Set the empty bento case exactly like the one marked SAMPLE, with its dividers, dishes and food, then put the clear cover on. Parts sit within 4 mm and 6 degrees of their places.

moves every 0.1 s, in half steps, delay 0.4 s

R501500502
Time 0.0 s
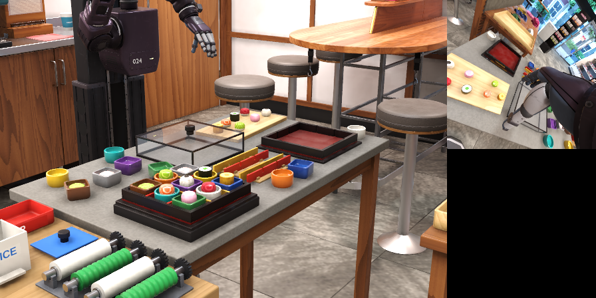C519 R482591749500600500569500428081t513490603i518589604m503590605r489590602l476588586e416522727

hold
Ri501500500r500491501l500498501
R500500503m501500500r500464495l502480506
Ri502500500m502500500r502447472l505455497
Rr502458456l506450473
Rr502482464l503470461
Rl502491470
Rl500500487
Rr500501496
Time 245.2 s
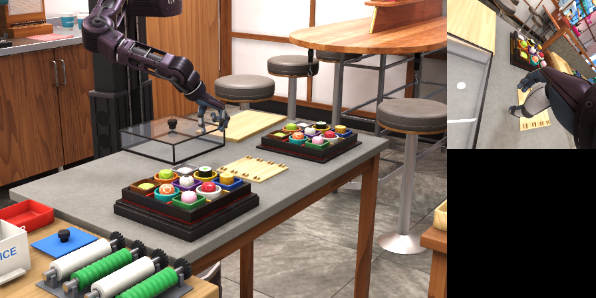C519 R491632670500600500593500537038t513514605i519564605m506565605r492534555l482533550e412565680

R492476509500502500500
R473470526500508500500
R451472548500514500500
R430480566500518500500
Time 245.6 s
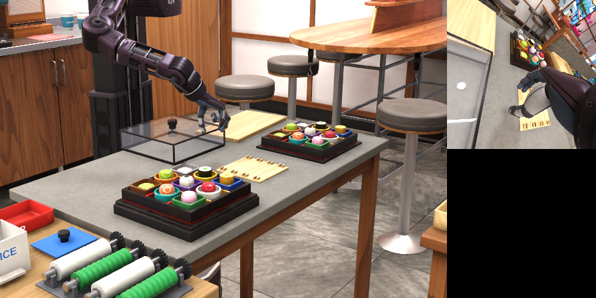C519 R491632670500600500593500537038t513514605i519564605m506565605r492534555l482533550e412565680

R420490575498520501500
R427496574500518500500
R441498570504514499500
R449502563504514499500
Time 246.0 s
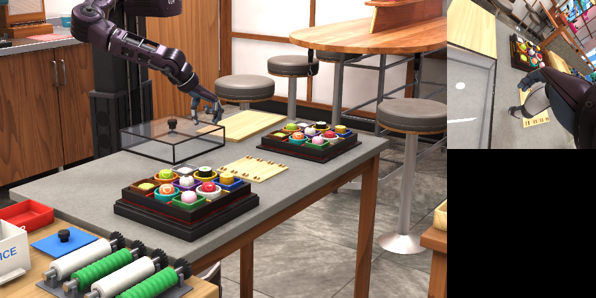C519 R484627676500600499595500531042t513512605i519566605m506567605r492534555l482533550e405557678

R447504554501514502500
R444504549498516501500
R452506542498512501500
R468510530501508502500
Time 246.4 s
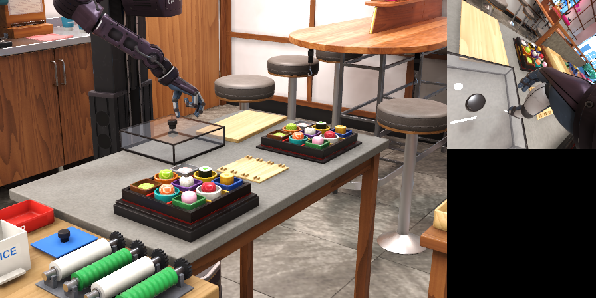C519 R471626689501600500598499520042t513512605i519566605m506567605r492534555l482533550e397541676

R486512517501504502500
hold
hold
R501500502
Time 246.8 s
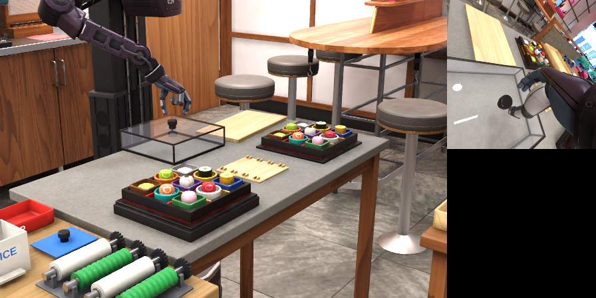C519 R461626698501600499599499511042t513512605i519566605m506567605r492534555l482533550e383548688

hold
R501502502
R501514502
R503526500
R503532500
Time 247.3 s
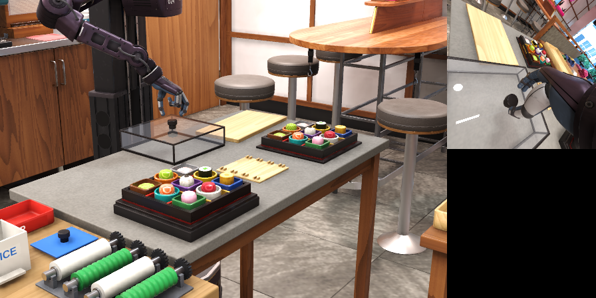C519 R460628700500600500600500510042t513512605i519566605m506567605r492534555l482533550e380549690

R501528502
R501518502
hold
hold
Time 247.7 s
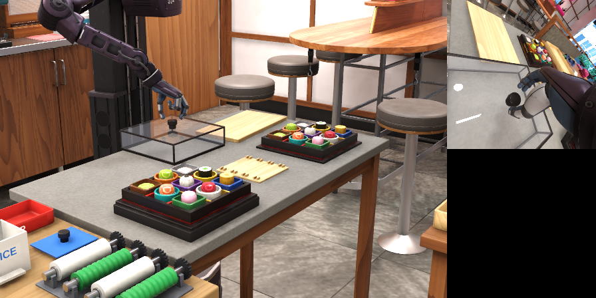C519 R460631699500600500600500510042t513512605i519566605m506567605r492534555l482533550e381551691

hold
Rt500506500i500495500m500495500
hold
Rt500506500m500495500
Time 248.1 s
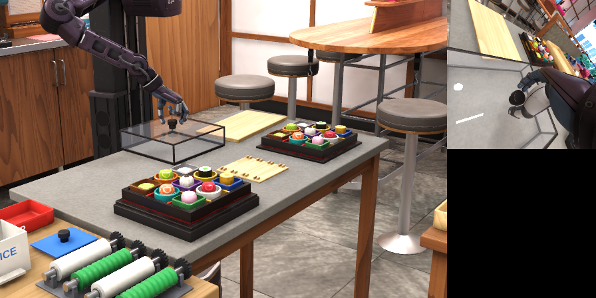C519 R459634699500600500600500510042t513512605i519566605m506567605r492534555l482533550e382554691

Rt500505500i500496501m500495500
Rt500505500i500496501m500495500
Rt500505500i500495500m500495500
Rt500501500i500493500m500494500
Rt500502499i500497499m500499499
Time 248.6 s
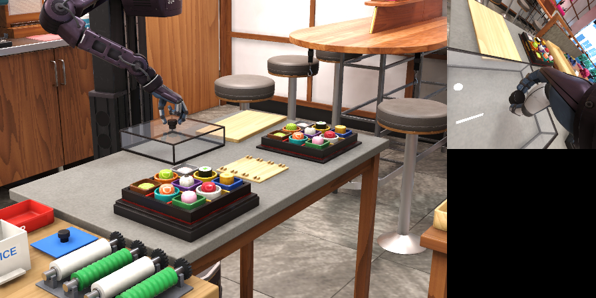C519 R460634699500600500600500510031t513518605i519561605m506561605r492534555l482533550e382554691

Rt501514496i500493498m499494497r500500499l500500499
Rt502525491i499489496m499490495r500500497l500500498
Rt503531487i498485494m499486494
Rt503530488i498485495l501500498
R501494502r500500498l501500498
R501482502r500500498
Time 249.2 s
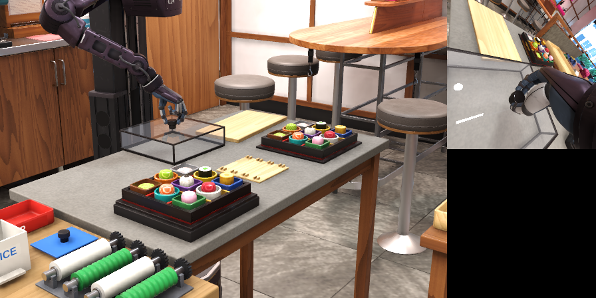C519 R460634699500600500600500510023t513521605i520556606m505557605r492534555l482533550e382554691

R503464503i497485495m500486494r500500498l500500498
R503442503
R515428502r500500498l500500498e489472499
R540416503e494500505
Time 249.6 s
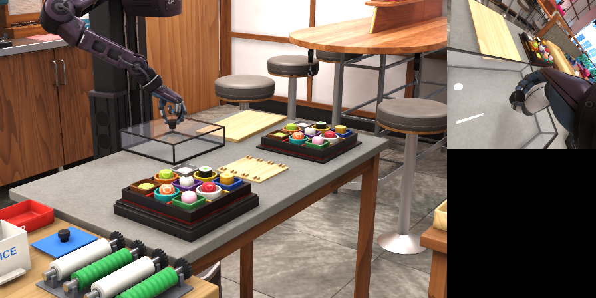C519 R459634699500600500600500510021t513523604i521555605m505557605r492534552l483533547e382553691

R566430503e520540501
R595456505r500501498l500501499e558556476
R612480504e591562461
R618492501e602566467
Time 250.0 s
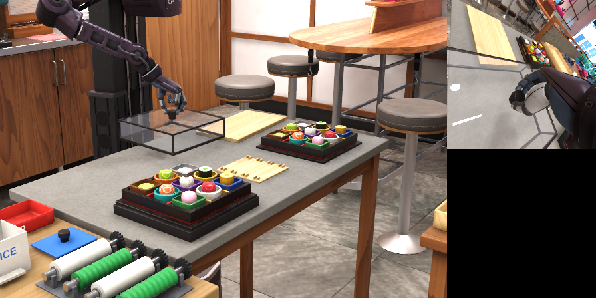C519 R460625699500600500600500509021t513523604i521556605m505557605r492534550l482533545e380548690

R616498502
R622498506
R631496505
R639494504499498498500
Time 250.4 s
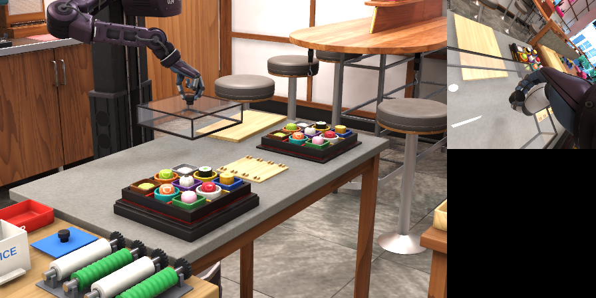C519 R476615700500600500600500510021t513523604i521556605m505557605r492535548l482534543e389558687

R643494506
R640494506
R640494506
R639494504
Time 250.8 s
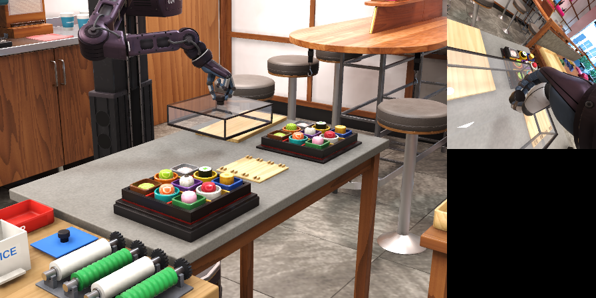C519 R499616700499600500600501510021t513523604i521556605m505557605r492535547l482534543e411574686

R637494505
R629494505
R617494504
R598496503
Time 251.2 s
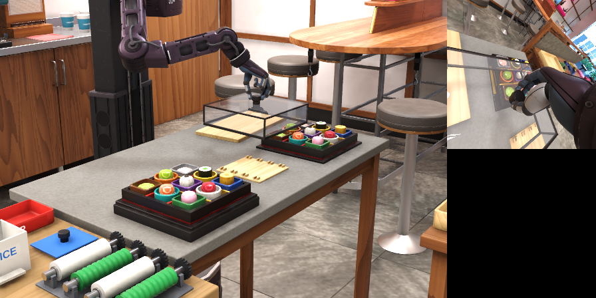C519 R527616701499600500599501511021t513523604i521556605m505557605r492535547l482534543e439582691

R579498503499500496500
R555504502
R533506501
R514504501
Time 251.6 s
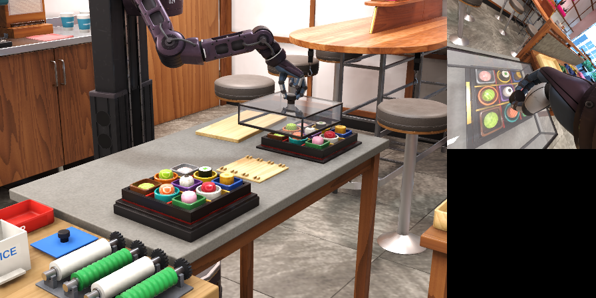C519 R553616702499600500599501511021t513523604i521556605m505557605r492535547l482534543e464579699

R504500502
hold
hold
Rt504529488i497484494r499501499l500501499
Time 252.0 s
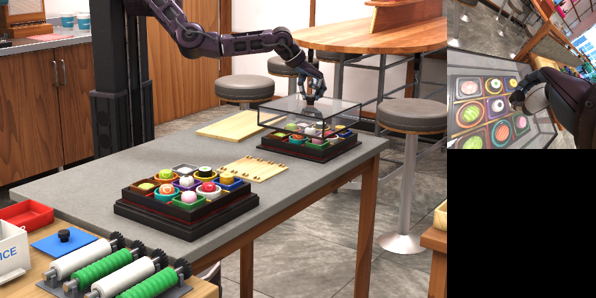C519 R565617702500600500599500511021t513523604i521556605m505557605r492535547l482534543e476574704

hold
hold
R497494503
hold
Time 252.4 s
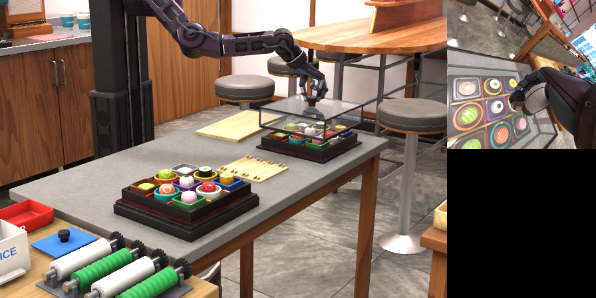C519 R566618702500600500599500511021t513523604i521556605m505557605r492535547l482534543e476574704

R497494503
hold
hold
R497506503500496500500
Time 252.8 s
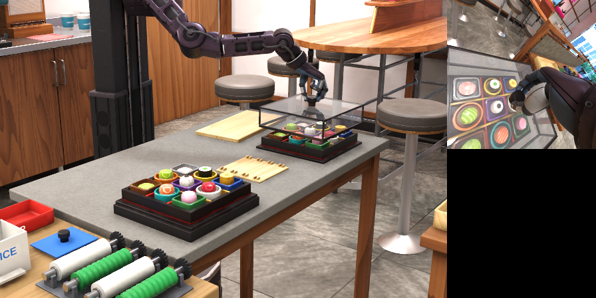C519 R566618702500600500599500511021t513523604i520556605m505557605r491536547l482535542e476574704

R495518504497494500500
R495528504
R498532504500498500500
R498536504500498500500
R498536504
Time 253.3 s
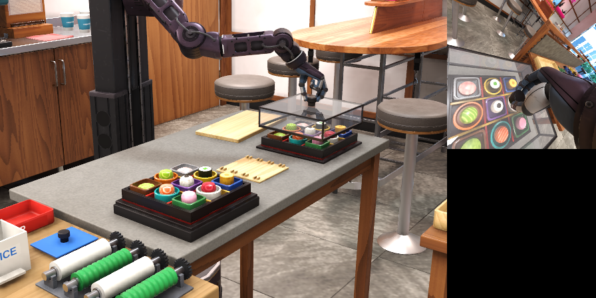C519 R565618702500600500599500512021t513523604i520556605m505557605r491536547l482535542e476574704

R497532503
R497528503
R497520503
R500510503
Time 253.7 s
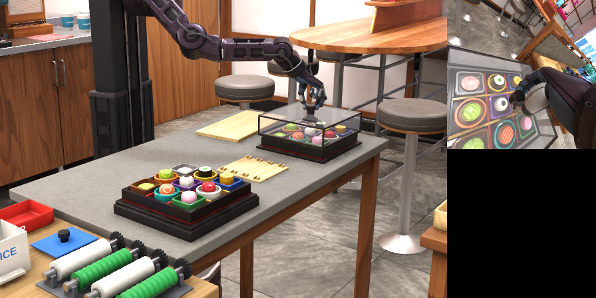C519 R565625702500600499599500514021t513523604i520556605m505557605r491536547l482535542e477575706

R500502503
hold
hold
R500500503t501515496i499492498m500493498
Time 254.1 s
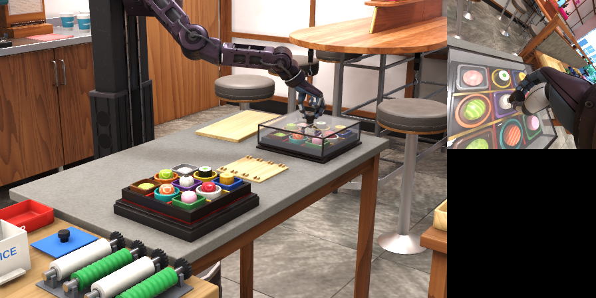C519 R565632702500600499599500514021t513523604i520556605m505557605r491536547l482535542e477576708

Rt500499500i500499500m500499500
Rt500498500i500502500m500502500
Rt500497500i500504500m500504500
Rt500490500i500510500m500511500r500500501l500500501
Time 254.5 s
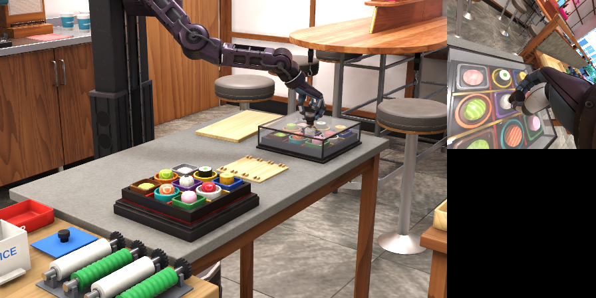C519 R565632702500600499599500514021t513522604i520556605m505557605r491536547l482535542e478576709

Rt500490500i500509500r500499505l500498504
Rt500494500m500505500r500499504l500499503
Rt500499500l501499505
Rr501498503
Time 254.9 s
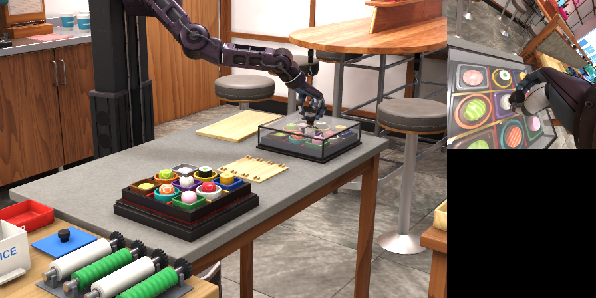C519 R565632702500600499599500514028t513519605i520559605m505560605r491536547l482535542e478576709

Rl501499503
R497492503r500499502l500499502
R497480503r500500501l500500501
R495460504r500500501l500500501
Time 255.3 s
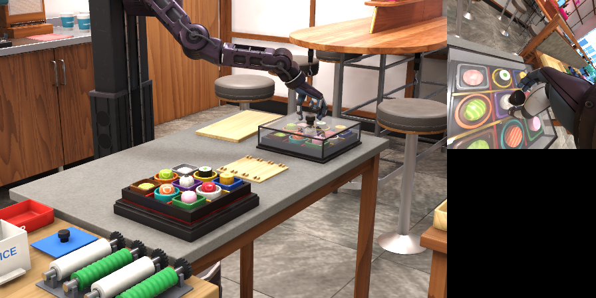C519 R565632702500600499599500514043t513511605i520567605m505567605r491534551l482534547e478576709

R491438505r500501501
R478422508
R456416514r500501501
R442424519501500502500
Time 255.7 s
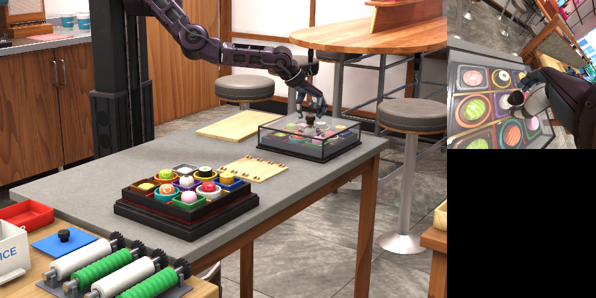C519 R565630702500600499599500514043t513511605i520567605m505567605r492533554l482533550e477576708

R440438520
R453456517
R469472513
R482484507
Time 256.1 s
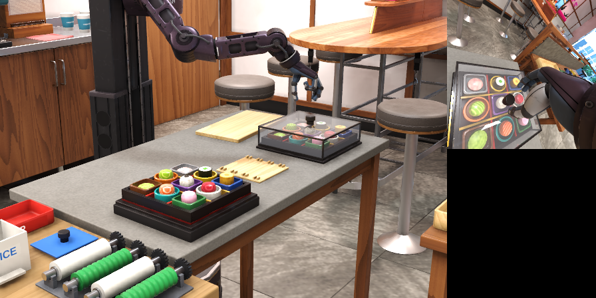C519 R559616704501600499599500514043t513511605i520567605m505567605r492534555l482533550e472577703

R491492505
hold
hold
hold
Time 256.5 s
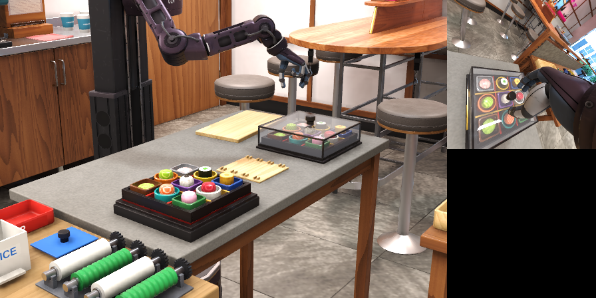C519 R551608706500600499599500514043t513511605i520567605m505567605r492534555l482533550e464578698

hold
hold
R503500503
hold
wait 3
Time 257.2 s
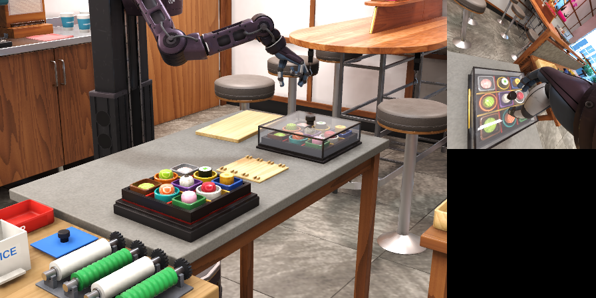C519 R550607706500600499599500514043t513511605i520567605m505567605r492534555l482533550e463578697

hold
hold
hold
hold
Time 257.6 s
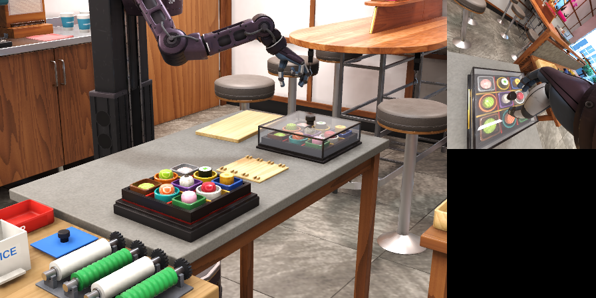C519 R551607706500600499599500514043t513511605i520567605m505567605r492534555l482533550e463578697

hold
hold
hold
hold
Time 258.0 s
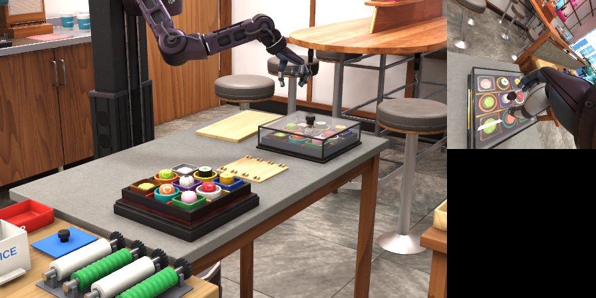C519 R551607706500600499599500514043t513511605i520567605m505567605r492534555l482533550e463578697

done
